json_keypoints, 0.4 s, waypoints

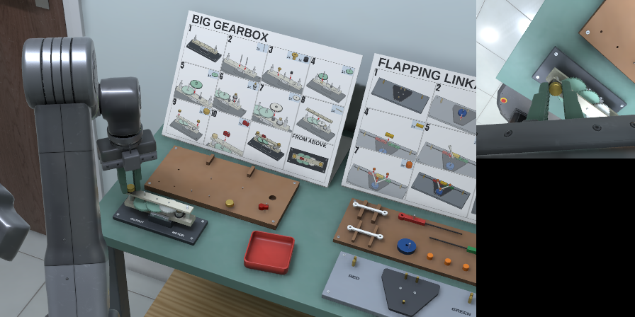R 501 161 80, 0 -1 -100, 68 -73 0, 17. Base. Camera -545 -489 1195, 71 28 -65, 38 -92 2
{"arm": {"points": [501.5, 161.9, 200.0, 488.9, 174.9, 79.9, 513.9, 147.8, 80.0]}, "base": [0.0, 0.0, 0.000]}

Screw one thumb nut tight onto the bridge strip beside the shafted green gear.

{"arm": {"points": [501.3, 162.3, 201.2, 483.8, 181.2, 81.2, 519.0, 143.1, 81.3]}, "base": [0.1, -0.1, 0.000]}
